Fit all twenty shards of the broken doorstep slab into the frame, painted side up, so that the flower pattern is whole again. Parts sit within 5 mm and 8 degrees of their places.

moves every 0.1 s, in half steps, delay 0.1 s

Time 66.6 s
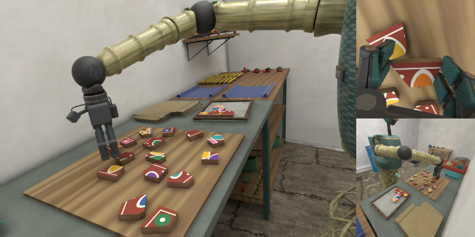C518 R439566406499600501468499595072e530476482

R567500591500526498500e570490584
R569500592500526498500e570492578
R567500589500524498500
R567500589500524498500
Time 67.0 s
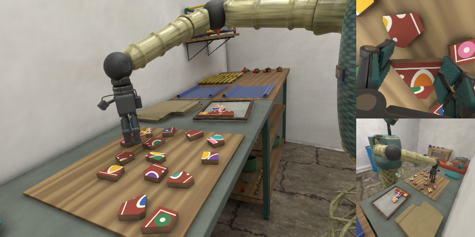C518 R454566426499600500486500599072e546475500

R567498591500524498500
R567500591500524500500
R567500589500524500500
R567500589502524498500e585502555
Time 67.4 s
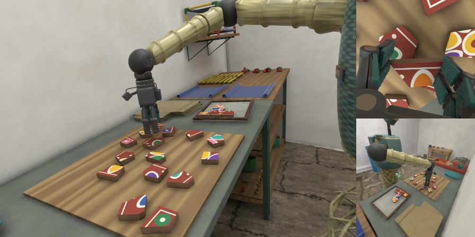C518 R467566443499600500503500600072e560473511

R565498589502524498500
R567500589500524498500
R567498589500524498500
R565498587500524500500
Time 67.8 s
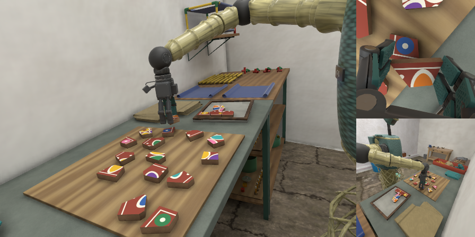C518 R484566466499600500523500597072e586473525

R565500587500524500500e595514536
R565498589500524498500e595516532
R567498589500524498500e598516528
R567498588500524500500
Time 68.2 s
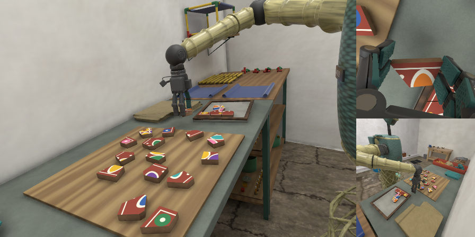C518 R498566486499600500541500591072e608476533

R567502588502524500500
R563504587502524498500
R560508581500522498500
R555512574500520498500
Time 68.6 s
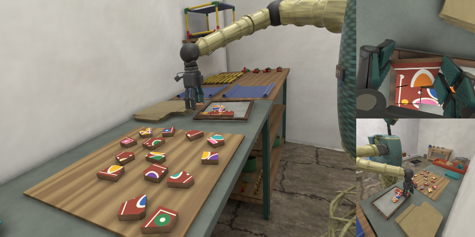C518 R513567505499600500557500582072e628480536

R546512561502518500500
R535512546502514500500
R523510529500508498500
R512506517500504498500
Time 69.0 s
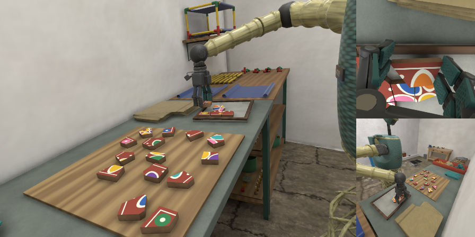C518 R522570517499600500566500575072e637483536

R505502507
R502498500
hold
hold
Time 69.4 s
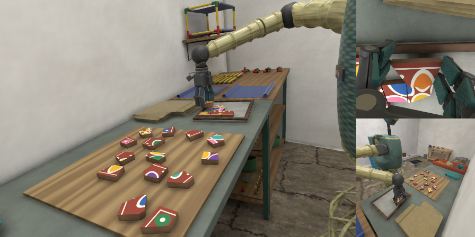C518 R524570519500600501567500574072e639483536

hold
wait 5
R498502500
R498506500
R500508500
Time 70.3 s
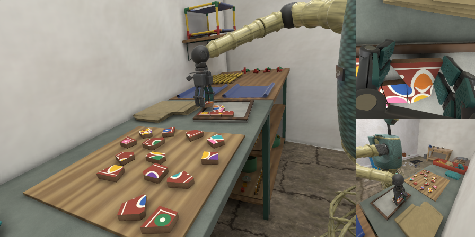C518 R523571520500600500567500574072e639483536

R500508498
R500508498
R500510498e500508500
R500510500e498508500
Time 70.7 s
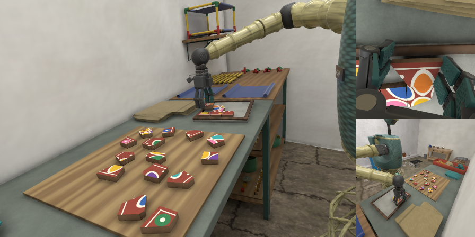C518 R523574519500600501567500574072e638484536

R500508500e500508502
R500508498e498506502
R500510498e498502500
R500506498e500504500
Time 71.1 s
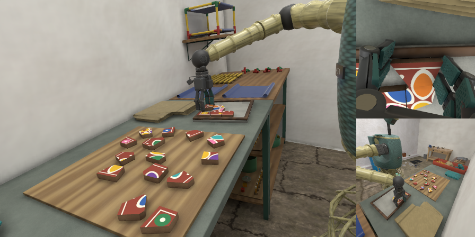C518 R523576520500600501567500574072e638485537

hold
hold
hold
hold
R498500500500500500510
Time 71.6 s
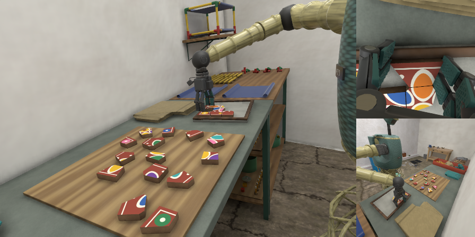C518 R524576520500600501567500574072e638486537

R500500500500500500505
R500498498
R500498498
hold
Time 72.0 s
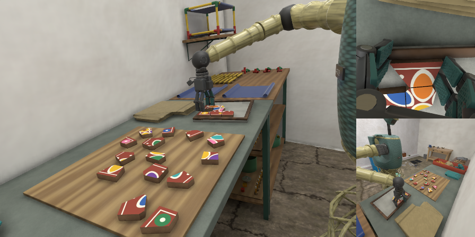C518 R523576520500600500567500574077e638486537

hold
R500490498
R498480496
R490466485500492500500
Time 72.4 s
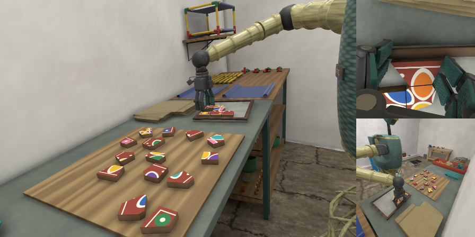C518 R523575520500600500567500574077e638486537

R479458470500484500497
R465464450500474500500
R453476433500464500500
R444490420500458498500
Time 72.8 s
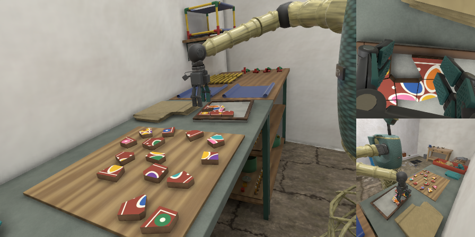C518 R518568511499600500555500583074e634482536

R439498413500454498500
R439500409500450500500
R439498409500450500500
R437498409500452500500e412490481
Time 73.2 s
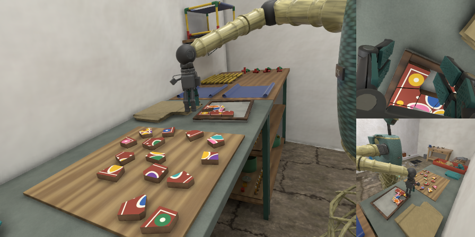C518 R503567490500600501517499599074e609476533

R435498409498452502500
R437500411498452500500
R439498411500450500500
R437498407500450502500
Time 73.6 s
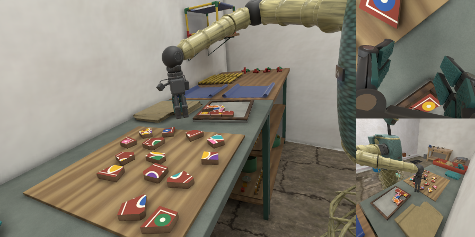C518 R489567470500600501479499598074e588474526

R437500409500452502500e412502461
R439502411500452500500e412506457
R439506411498452500500e416506455
R443510416498454500500e419506451
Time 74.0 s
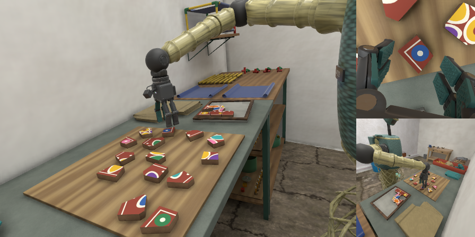C518 R475567450500600501445500583074e568474516

R448512424500460502500e428512454
R456512437500466502500
R469514452500474500500
R479512470500484502500
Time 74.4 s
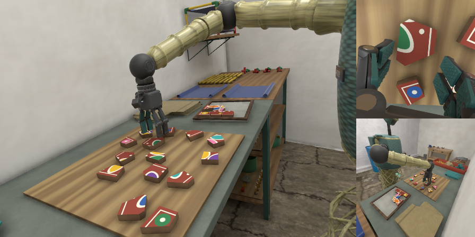C518 R465570436501600501424500565074e554477507

R486506480500490502500
hold
hold
hold
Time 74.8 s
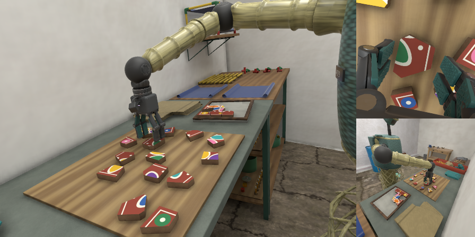C518 R463571433500600501421499562074e552477505

hold
hold
R500500500
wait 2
R502504500
R502510500
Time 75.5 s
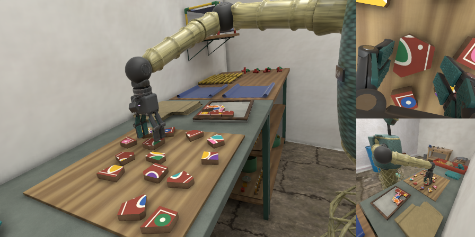C518 R463571433500600501422499562074e552477505

R502516500500498500500
R500520500
R500518500
R500512500
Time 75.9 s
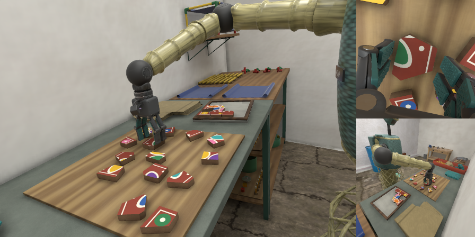C518 R463575434500600501421499561074e551479505

hold
hold
R500500498500500500477
hold
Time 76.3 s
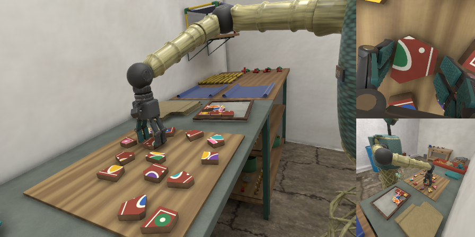C518 R463576434500600501421499561074e551480505

R500500500
hold
hold
hold
R500490500
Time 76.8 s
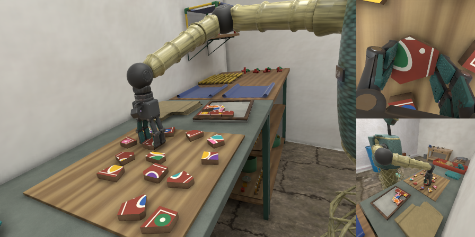C518 R463576434500600501421499561062e551480505

R502478500
R507460507
R514450518
R526456535
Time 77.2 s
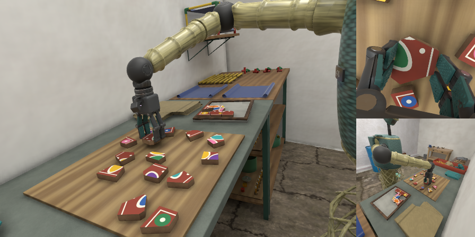C518 R464570435499600501421499561062e553477506

R539472552
R551486570500498500500e571500550
R558494580
R564500583500498498500
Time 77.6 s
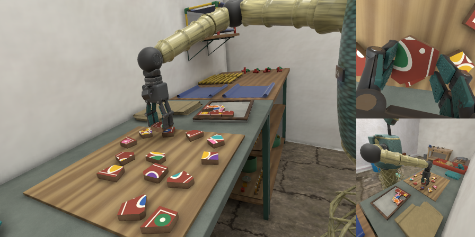C518 R474565448499600501421499561062e565474514

R563500585500498498500
R561498585500498498500
R562498583500498498500e588514539
R563498585500498500500
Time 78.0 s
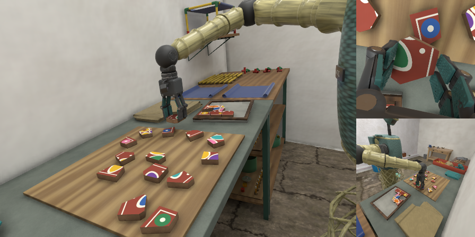C518 R488565467499600500420499559062e585474525

R563500585500498500500
R561498585
R562498583502498498500
R562498583
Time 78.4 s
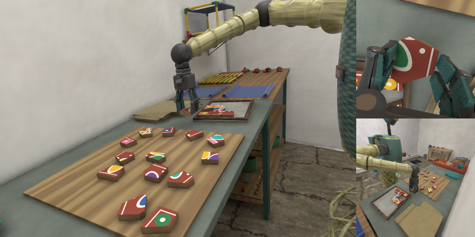C518 R502565486499600500419499558062e606477532

R562498583500498498500
R561498585500498500500e589522511
R561498585500498500500e591528510
R563500585
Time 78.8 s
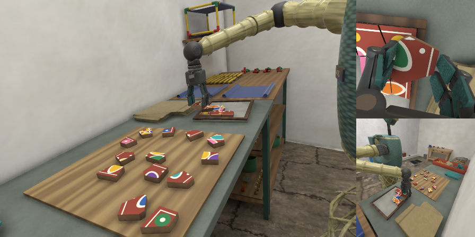C518 R516565505499600500418499557062e627481536

R562502583502498498500
R558508577
R551512568502498500500
R542514557
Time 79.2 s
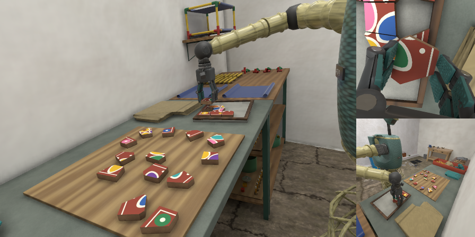C518 R531567525499600501417499555062e648487536

R534512544500498500500
R521508528
R510504515
R505500507
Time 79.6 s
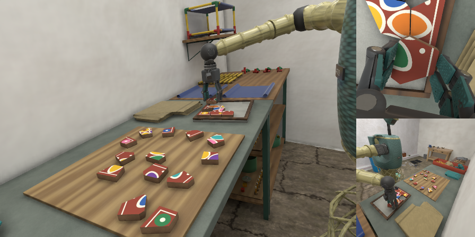C518 R536570532499600500416499555062e654489536

hold
hold
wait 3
R498498496
hold
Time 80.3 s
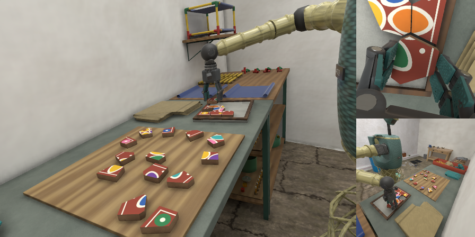C518 R536570533499600501416499555062e654489535

hold
hold
hold
R500502500
R500506500
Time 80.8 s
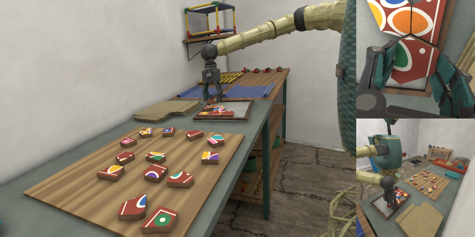C518 R536570532499600501416499555062e654489536

R500508500
R500508500
R500510498
R500510498
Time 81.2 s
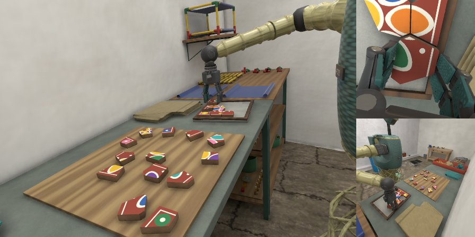C518 R536573533499600500416499555062e654489536

R500508498
R500508498
R500508498
R500506500
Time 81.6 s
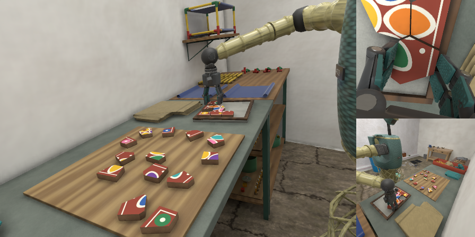C518 R536575533499600501416499555062e653490536

R500504500
hold
hold
R498500498500500500510
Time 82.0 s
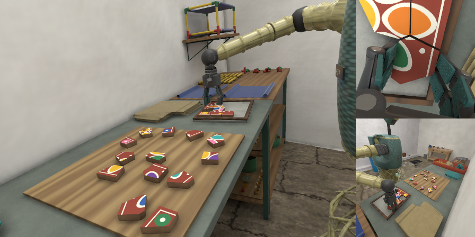C518 R536576533499600501416499555062e653490536

R498500498500500500505
hold
R500498498
hold
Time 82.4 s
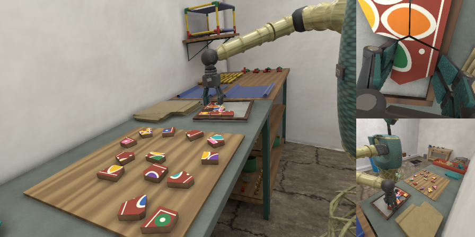C518 R536576533499600501416499555067e653490536

hold
R500490498
R498482496500502500500
R495468485500510500500
R491460471500520500505
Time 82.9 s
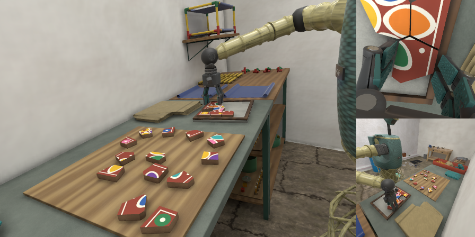C518 R536573532499600501417499556067e653489536

R483466452500534500500
R477478435500546500500e474496503
R472490423500554500500e463496504
R471498414500560500500e453488503
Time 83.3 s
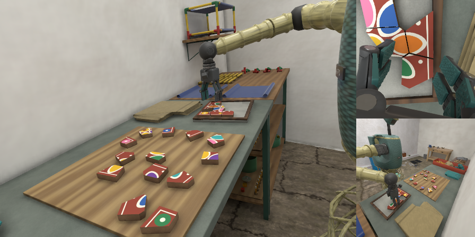C518 R532567523499600501433499574072e650488536

R469498412500562500500
R469498412498562500500
R471498412498562502500
R471500412498562502500
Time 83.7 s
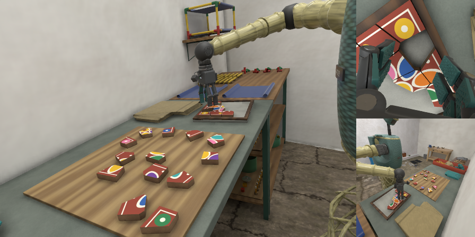C518 R526567504500600501473499596072e639484536

R469500414498562500500
R469500412500564500500
R469498412500564500500e430486493
R471498412498562502500e427492488
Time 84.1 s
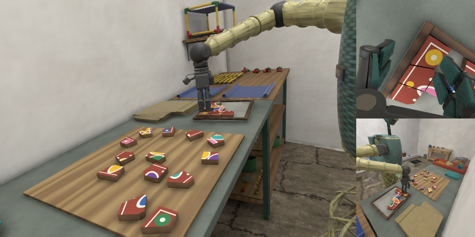C518 R518567482500600501527499596072e619479535

R469500412498562502500e425488486
R469500414500562500500e421488484
R469500412500564500500
R469502412498562502500
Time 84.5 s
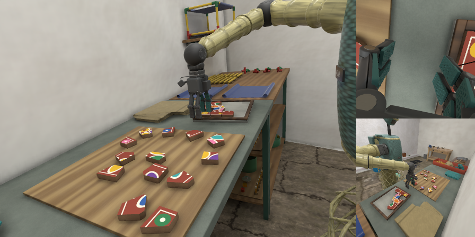C518 R512567465500600501564500577072e606477532

R472508419498558502500
R475514429500554500500
R478516441500544500500
R483514454498534500500e456510483
